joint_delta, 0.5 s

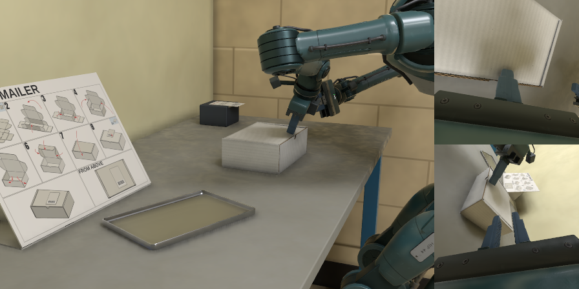R joints 11 72 -43 110 -12 37 -11, 395 -185 129, 35 93 -12, 30 1 95, 22. L joints 81 30 -102 122 50 -63 105, 396 1 95, 35 -33 -87, -2 -94 35, 0. Torso joints 344. Base. Camera -1 1455 416, 38 -89 -24, -92 -39 0

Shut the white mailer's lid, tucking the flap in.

R607503480432337578475504 L575507544529603466488500 B500500500
